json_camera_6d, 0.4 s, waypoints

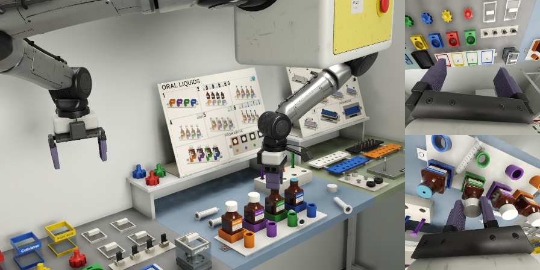R 212 138 1331, 5 96 28, -38 27 -88, 32. L -282 53 1041, 5 96 28, 93 -15 35, 94. Base. Camera 1486, -5 -96 -28
{"right": {"position": [0.212, 0.138, 1.331], "rotation": [0.922, 0.064, -0.381, -0.384, 0.275, -0.882], "gripper": 0.032}, "left": {"position": [-0.282, 0.053, 1.041], "rotation": [-0.374, -0.244, 0.895, 0.926, -0.149, 0.347], "gripper": 0.094}, "base": [0.000, 0.000, 0.000]}

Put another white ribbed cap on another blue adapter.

{"right": {"position": [0.212, 0.144, 1.333], "rotation": [0.922, 0.064, -0.381, -0.384, 0.275, -0.882], "gripper": 0.000}, "left": {"position": [-0.282, 0.053, 1.042], "rotation": [-0.374, -0.244, 0.895, 0.926, -0.149, 0.347], "gripper": 0.094}, "base": [0.000, 0.000, 0.000]}
